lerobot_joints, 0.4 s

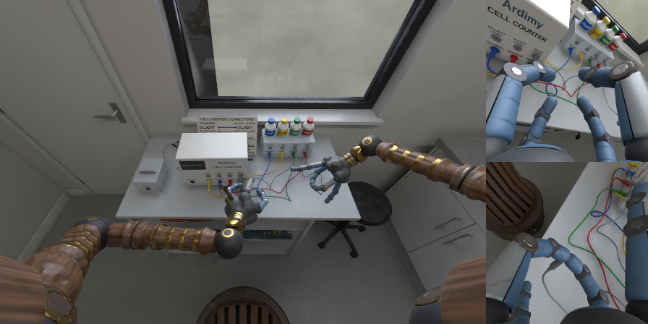R joints 67 77 -112 88 125 -67 21, 592 -309 999, -19 67 -72, 93 -11 -35, 0, tips 0 -7 163, 123 0 175, 0 8 163, -117 0 176. L joints 48 47 -129 133 -30 -86 -106, 536 -26 1062, 88 -23 -41, 37 -21 91, 56, tips 0 38 179, 37 0 179, 0 -38 179, -38 0 179. Torso joints 505. Base. Head 0 50. Camera 113 -3 1745, 64 0 -77, 0 -100 0
{"right_j1.pos": 67.1, "right_j2.pos": 77.4, "right_j3.pos": -112.5, "right_j4.pos": 88.0, "right_j5.pos": 125.2, "right_j6.pos": -67.1, "right_j7.pos": 20.7, "right_grip.pos": 0, "right_thumb_x.pos": 0.0, "right_thumb_y.pos": -7.1, "right_thumb_z.pos": 162.7, "right_index_x.pos": 122.9, "right_index_y.pos": 0.0, "right_index_z.pos": 174.8, "right_middle_x.pos": 0.2, "right_middle_y.pos": 7.9, "right_middle_z.pos": 162.9, "right_ring_x.pos": -116.7, "right_ring_y.pos": -0.1, "right_ring_z.pos": 176.4, "left_j1.pos": 48.4, "left_j2.pos": 47.5, "left_j3.pos": -129.4, "left_j4.pos": 133.4, "left_j5.pos": -30.1, "left_j6.pos": -86.3, "left_j7.pos": -105.8, "left_grip.pos": 29, "left_thumb_x.pos": 0.0, "left_thumb_y.pos": 37.7, "left_thumb_z.pos": 178.8, "left_index_x.pos": 37.3, "left_index_y.pos": -0.1, "left_index_z.pos": 178.6, "left_middle_x.pos": 0.2, "left_middle_y.pos": -37.8, "left_middle_z.pos": 178.6, "left_ring_x.pos": -38.0, "left_ring_y.pos": 0.4, "left_ring_z.pos": 178.6, "t1.pos": 505.4, "forward.pos": 0.0, "left.pos": 0.0, "turn_left.pos": 0.0, "pan.pos": 0.1, "tilt.pos": 50.1}

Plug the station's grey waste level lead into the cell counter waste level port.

{"right_j1.pos": 64.4, "right_j2.pos": 75.2, "right_j3.pos": -112.9, "right_j4.pos": 85.1, "right_j5.pos": 132.9, "right_j6.pos": -66.9, "right_j7.pos": 32.0, "right_grip.pos": 0, "right_thumb_x.pos": 0.0, "right_thumb_y.pos": 9.9, "right_thumb_z.pos": 146.7, "right_index_x.pos": 128.9, "right_index_y.pos": 0.0, "right_index_z.pos": 170.4, "right_middle_x.pos": 0.2, "right_middle_y.pos": -19.1, "right_middle_z.pos": 135.8, "right_ring_x.pos": -116.3, "right_ring_y.pos": 0.0, "right_ring_z.pos": 176.6, "left_j1.pos": 50.7, "left_j2.pos": 42.3, "left_j3.pos": -133.8, "left_j4.pos": 127.6, "left_j5.pos": -41.9, "left_j6.pos": -82.4, "left_j7.pos": -91.7, "left_grip.pos": 29, "left_thumb_x.pos": 0.0, "left_thumb_y.pos": 37.8, "left_thumb_z.pos": 178.8, "left_index_x.pos": 37.8, "left_index_y.pos": -0.1, "left_index_z.pos": 178.3, "left_middle_x.pos": 0.2, "left_middle_y.pos": -39.1, "left_middle_z.pos": 178.2, "left_ring_x.pos": -38.7, "left_ring_y.pos": 0.3, "left_ring_z.pos": 178.9, "t1.pos": 505.7, "forward.pos": -0.2, "left.pos": 0.2, "turn_left.pos": 0.0, "pan.pos": 0.1, "tilt.pos": 50.1}
